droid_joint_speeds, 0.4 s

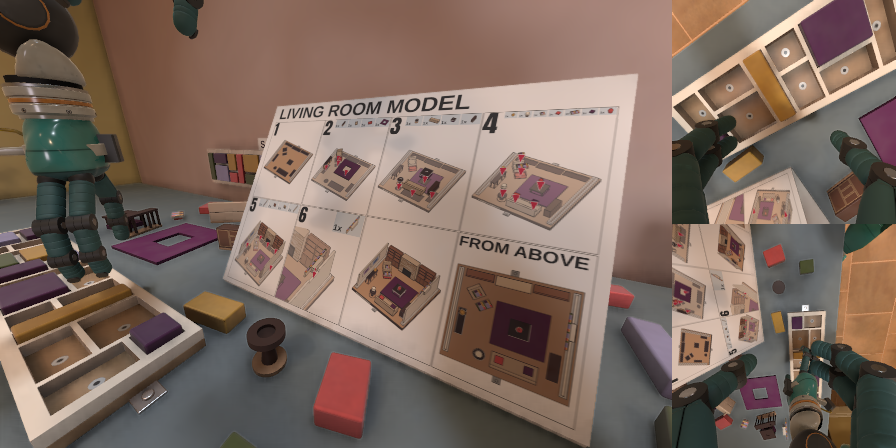R joints 128 23 -67 70 106 -103 -61, 441 103 329, 2 0 -100, -76 65 -2, 55, tips 0 -36 145, 12 35 147, -12 35 147. L joints 109 68 -98 98 -78 70 67, 514 235 101, 1 -1 -100, 95 30 1, 96, tips 0 57 146, 12 -56 146, -12 -56 146. Torso joints 446. Base. Camera 197 -13 228, 93 -14 -33, -15 -99 0

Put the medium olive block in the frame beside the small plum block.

[-0.08, 0.71, -0.11, 0.45, 0.17, -0.01, -0.23, 0.56, 0.000, 0.000, 0.000, 0.000, 0.000, 0.000, 0.000, 0.000, 0.000, 0.15, -0.43, -0.04, 0.16, -0.03, -0.07, 1.69, 0.24, 0.000, 0.000, 0.000, 0.000, 0.000, 0.000, 0.000, 0.000, 0.000, 0.001, 0.000, 0.000, 0.000]
